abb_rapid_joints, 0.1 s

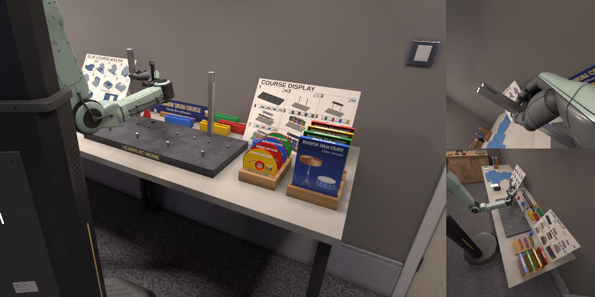R joints 39 8 91 85 -64 11, 638 -137 249, 48 87 0, 87 -48 -2, 14, tips 20 42 148, 30 74 150, 8 76 148, -14 51 67. Torso joints 689. Base. Camera -670 -353 485, 90 -14 -41, -13 -99 4
MoveAbsJ [39.5,8.2,90.5,84.9,-63.9,10.8], vmax, fine, tool0;
g_MoveTo 13.9;
Set_thumb [19.7,41.9,148.3];
Set_index [29.7,74.2,149.9];
Set_middle [7.8,75.6,148.4];
Set_ring [-13.7,51.4,66.9];
Set_torso [689.4];
Set_base [0.0,0.0,0.0];

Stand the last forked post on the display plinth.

MoveAbsJ [39.4,8.1,90.6,84.9,-63.9,10.9], vmax, fine, tool0;
g_MoveTo 0.2;
Set_thumb [23.6,70.6,136.3];
Set_index [27.5,56.1,143.1];
Set_middle [7.5,63.5,143.7];
Set_ring [-13.7,51.4,66.8];
Set_base [12.7,-0.4,-3.3];
